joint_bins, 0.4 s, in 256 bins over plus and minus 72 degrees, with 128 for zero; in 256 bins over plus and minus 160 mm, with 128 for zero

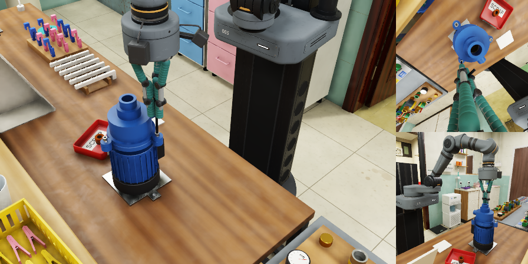R joints -33 26 29 79 -24 84 -14, 594 137 225, 1 1 -100, -6 -100 -1, 4. Torso joints 751. Base. Camera 1048 639 732, -58 -50 -64, -66 75 1

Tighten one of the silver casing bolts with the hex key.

118 141 131 122 127 131 214 0 128 128 128 128
